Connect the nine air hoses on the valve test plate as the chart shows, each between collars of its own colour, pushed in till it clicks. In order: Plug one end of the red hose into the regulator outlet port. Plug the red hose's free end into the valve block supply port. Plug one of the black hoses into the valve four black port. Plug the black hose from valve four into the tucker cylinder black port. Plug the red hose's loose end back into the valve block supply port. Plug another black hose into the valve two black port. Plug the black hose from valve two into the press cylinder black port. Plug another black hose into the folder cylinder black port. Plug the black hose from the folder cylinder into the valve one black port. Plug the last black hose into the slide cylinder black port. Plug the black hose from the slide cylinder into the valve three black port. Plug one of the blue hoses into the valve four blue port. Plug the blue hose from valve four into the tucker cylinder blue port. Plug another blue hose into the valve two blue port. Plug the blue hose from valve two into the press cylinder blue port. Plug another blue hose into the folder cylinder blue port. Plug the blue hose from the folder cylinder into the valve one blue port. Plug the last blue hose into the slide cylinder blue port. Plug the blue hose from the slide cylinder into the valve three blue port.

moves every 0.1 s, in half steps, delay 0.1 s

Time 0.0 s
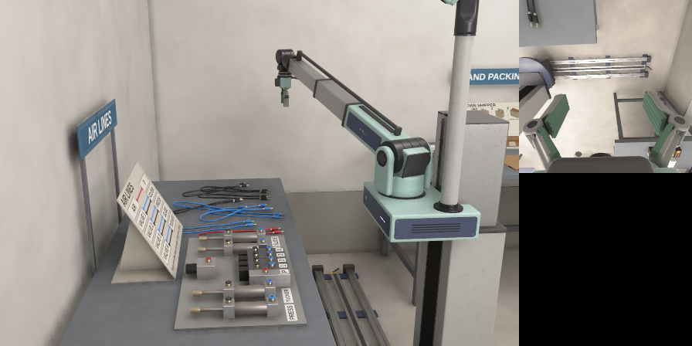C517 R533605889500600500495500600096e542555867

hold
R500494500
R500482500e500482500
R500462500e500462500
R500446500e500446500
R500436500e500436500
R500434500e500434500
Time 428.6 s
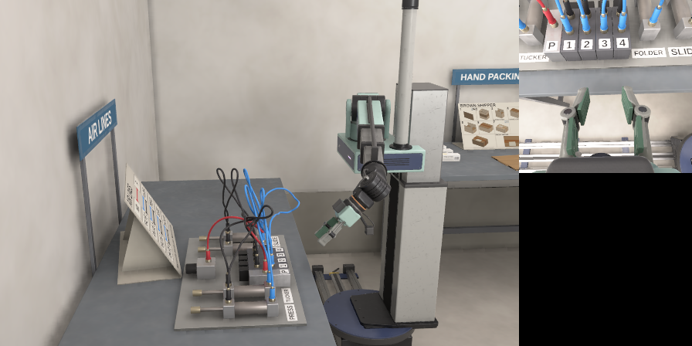C517 R548667635429570496494500600045e592623662

done
